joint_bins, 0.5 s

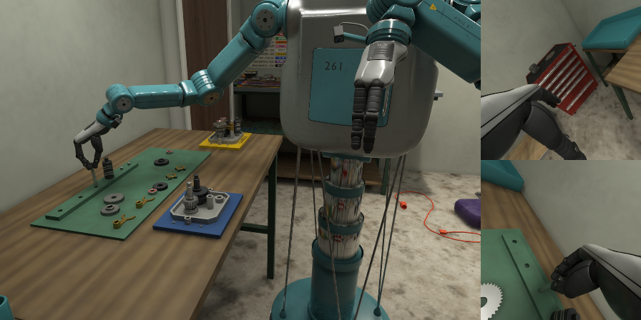R joints -3 44 29 76 22 -61 34, 341 -704 96, 1 -1 -100, 51 -86 2, 0, tips 15 40 124, 24 54 126, 6 53 125. L joints 63 18 -54 115 32 -111 63, 468 66 316, 0 0 -100, -100 0 0, 96, tips 15 12 123, 21 -106 124, 4 -106 125. Torso joints 419. Base. Camera 1014 95 471, -85 -38 -37, -40 91 -2

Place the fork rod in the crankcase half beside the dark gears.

103 103 124 218 100 76 168 0 128 128 128 128 128 128 128 128 128 128 128 128 128 128 128 128 255 128 128 128 128 128 128 128 128 128 128 128 128 128
